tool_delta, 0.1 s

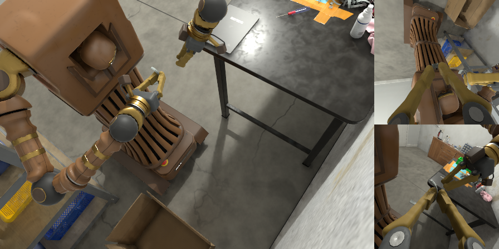R -208 702 478, 33 29 90, 94 -16 -30, 2. L -143 723 549, -55 83 -8, -5 -13 -99, 11. Camera 1681, -16 90 41, 99 17 0

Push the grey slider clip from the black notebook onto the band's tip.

R500500500500500500498 L460500475503487520498
